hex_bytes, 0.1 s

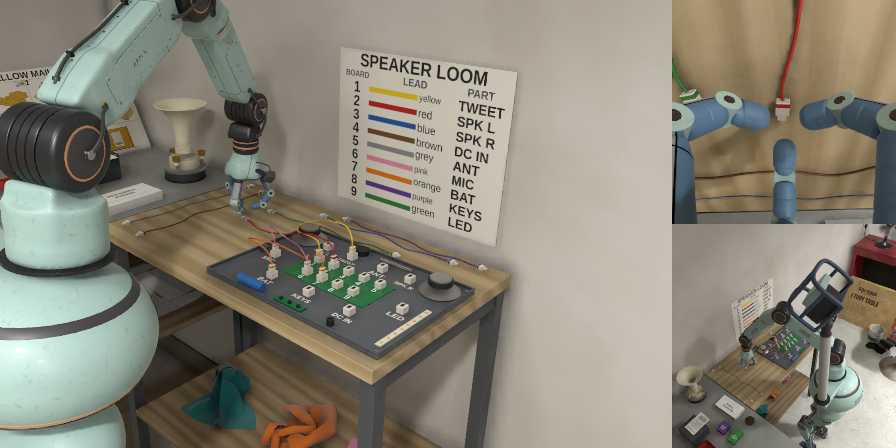R -205 574 1429, -5 100 6, -97 -3 -25, 25, tips 0 -20 132, 18 11 133, -18 11 132. Base. Camera 603, 1 39 92, 100 -2 0

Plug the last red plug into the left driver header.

7FF7FA8248047FF837D2C800800800800800800800800800800800800
